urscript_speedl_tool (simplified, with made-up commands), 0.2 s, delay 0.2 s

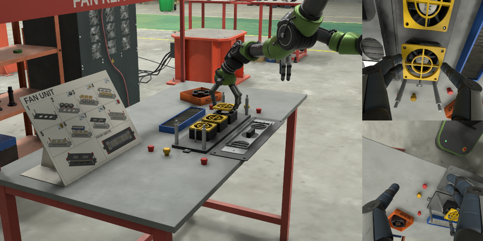R 436 470 1987, 0 100 0, -5 0 -100, 97, tips 0 -58 146, 12 56 147, -12 57 147. L 172 565 1856, 0 100 0, -88 1 47, 75, tips 0 45 145, 12 -47 147, -12 -47 147. Base. Camera 647, 0 32 95, 100 1 0

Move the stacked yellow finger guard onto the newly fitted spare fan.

right: speedl(in_tool([0.000, 0.000, 0.000, 0.00, 0.00, 0.00]), a=5)
right: rq_move(56)
right: set_thumb([0.000, 0.000, 0.000])
right: set_index([0.000, 0.000, 0.000])
right: set_middle([0.000, 0.000, 0.000])
left: speedl(in_tool([0.000, 0.000, 0.000, 0.00, 0.00, 0.00]), a=5)
left: rq_move(133)
left: set_thumb([0.000, 0.000, 0.000])
left: set_index([0.000, 0.000, 0.000])
left: set_middle([0.000, 0.000, 0.000])
set_base([0.000, 0.000, 0.00])
